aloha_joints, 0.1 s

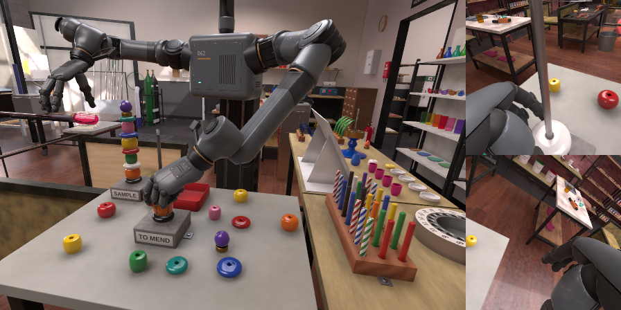R joints 49 87 -43 111 -109 63 -138, 552 -250 308, 0 0 -100, 100 0 0, 96, tips 17 -13 122, 29 106 123, 6 107 125, -18 107 121. L joints 77 60 -116 88 4 10 126, 588 109 110, -23 -44 -87, -93 35 6, 35, tips 17 -11 124, 27 -81 125, 6 -44 75, -13 -40 67. Torso joints 790. Camera 1005 491 401, -86 -40 -31, -43 90 3
[1.336, 1.041, -2.031, 1.544, 0.067, 0.174, 2.202, 0.36, 0.017, -0.011, 0.124, 0.027, -0.081, 0.125, 0.006, -0.044, 0.075, -0.013, -0.040, 0.067, 0.860, 1.521, -0.744, 1.943, -1.899, 1.104, -2.411, 1.00, 0.017, -0.013, 0.122, 0.029, 0.106, 0.123, 0.006, 0.107, 0.125, -0.018, 0.107, 0.121, 0.790]

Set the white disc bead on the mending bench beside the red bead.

[1.336, 1.042, -2.030, 1.544, 0.067, 0.174, 2.202, 0.19, 0.017, -0.020, 0.123, 0.026, -0.069, 0.124, 0.006, -0.044, 0.073, -0.013, -0.040, 0.065, 0.861, 1.521, -0.744, 1.943, -1.899, 1.104, -2.411, 1.00, 0.017, -0.013, 0.122, 0.029, 0.106, 0.124, 0.006, 0.107, 0.125, -0.018, 0.107, 0.121, 0.790]
